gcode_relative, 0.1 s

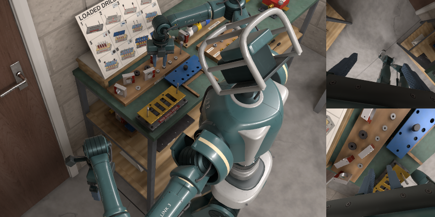R 473 -200 154, 0 0 -100, -75 -66 0, 31. L 303 382 186, 0 0 -100, 39 -92 0, 110. Base. Camera -129 747 1286, 31 -52 -79, -83 -56 4

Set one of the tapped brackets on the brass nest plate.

T1 G91 G1 X10.1 Y-11.3 Z-0.2 A0.1 B0.1 C-4.2 S30.5
